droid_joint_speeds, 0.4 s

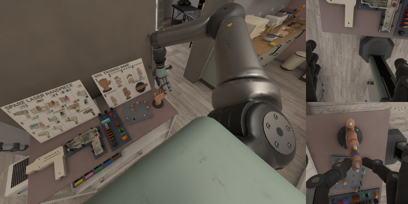R joints 115 46 -136 86 -71 24 -55, 532 -401 219, -14 1 -99, -99 0 14, 14, tips 0 -17 145, 23 84 143, 0 15 146, -23 87 141. L joints -17 134 23 124 -64 34 -123, 427 338 391, 0 0 -100, 0 -100 0, 126, tips 0 76 145, 23 -74 147, 0 -74 147, -23 -74 147. Torso joints 818. Base. Head -35 53. Camera 116 -43 746, 49 -34 -80, -57 -82 0

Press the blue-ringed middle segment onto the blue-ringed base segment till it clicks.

[-0.03, 0.00, 0.00, -0.01, 0.03, -0.02, 0.00, 1.00, 0.000, 0.000, 0.000, 0.000, 0.000, 0.000, 0.000, 0.000, 0.000, 0.000, 0.000, 0.000, 0.00, 0.00, 0.00, 0.00, 0.00, 0.00, 0.00, 0.00, 0.000, 0.000, 0.000, 0.000, 0.000, 0.000, 0.000, 0.000, 0.000, 0.000, 0.000, 0.000, 0.000, 0.000, 0.000, 0.000, 0.00, 0.00]
